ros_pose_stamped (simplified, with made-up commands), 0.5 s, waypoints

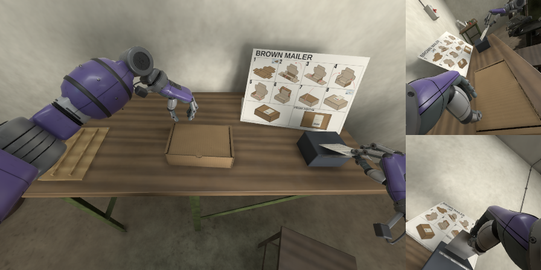R 425 -438 938, 86 0 -50, 50 0 86, 0, tips 15 40 123, 21 51 125, 4 52 125, -12 47 121. L 588 69 932, -1 1 -100, -26 97 2, 31, tips 15 -23 124, 21 -70 126, 4 -70 125, -13 -71 122. Base. Head 0 48. Camera 167 0 1306, 67 0 -74, 0 -100 0
right_pose: {position: {x: 0.4247, y: -0.4377, z: 0.9382}, orientation: {x: 0.614, y: 0.612, z: 0.352, w: 0.354}}
right_gripper: {position: 0.0000}
right_thumb: {thumb_x: 0.0151, thumb_y: 0.0401, thumb_z: 0.1233}
right_index: {index_x: 0.0206, index_y: 0.0508, index_z: 0.1253}
right_middle: {middle_x: 0.0042, middle_y: 0.0519, middle_z: 0.1246}
right_ring: {ring_x: -0.0120, ring_y: 0.0469, ring_z: 0.1206}
left_pose: {position: {x: 0.5876, y: 0.0693, z: 0.9319}, orientation: {x: 0.130, y: -0.992, z: -0.008, w: 0.003}}
left_gripper: {position: 0.0314}
left_thumb: {thumb_x: 0.0148, thumb_y: -0.0232, thumb_z: 0.1245}
left_index: {index_x: 0.0214, index_y: -0.0697, index_z: 0.1255}
left_middle: {middle_x: 0.0039, middle_y: -0.0696, middle_z: 0.1250}
left_ring: {ring_x: -0.0125, ring_y: -0.0705, ring_z: 0.1218}
base: {forward: 0.0000, left: 0.0000, turn_left: 0.000}
head: {pan: 0.000, tilt: 0.839}

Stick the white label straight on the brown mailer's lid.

right_pose: {position: {x: 0.4147, y: -0.4377, z: 0.9782}, orientation: {x: 0.613, y: 0.612, z: 0.353, w: 0.354}}
right_thumb: {thumb_x: 0.0162, thumb_y: 0.0496, thumb_z: 0.1195}
right_index: {index_x: 0.0200, index_y: 0.0432, index_z: 0.1223}
right_middle: {middle_x: 0.0040, middle_y: 0.0492, middle_z: 0.1228}
right_ring: {ring_x: -0.0120, ring_y: 0.0467, ring_z: 0.1205}
left_pose: {position: {x: 0.5864, y: 0.0700, z: 0.9326}, orientation: {x: 0.130, y: -0.992, z: -0.008, w: 0.003}}
left_gripper: {position: 0.0313}
left_index: {index_x: 0.0214, index_y: -0.0705, index_z: 0.1257}
left_middle: {middle_x: 0.0038, middle_y: -0.0701, middle_z: 0.1251}
left_ring: {ring_x: -0.0126, ring_y: -0.0705, ring_z: 0.1218}
head: {pan: 0.000, tilt: 0.837}
